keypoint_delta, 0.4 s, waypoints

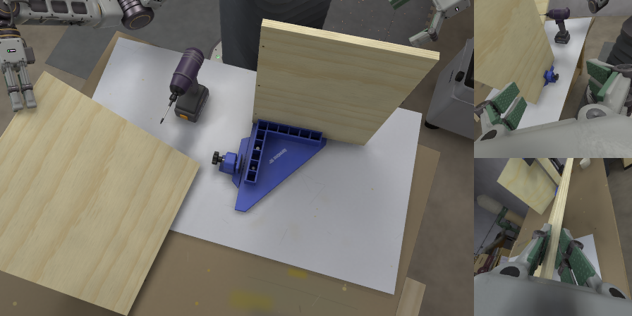R -523 914 445, 21 40 -89, -51 82 25, 18. L 415 867 642, -77 59 -24, -28 3 96, 112. Camera 1207, 0 95 31, 100 0 0

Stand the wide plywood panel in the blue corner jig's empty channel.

R572407473476539510488504502 L501500501499500500499499500
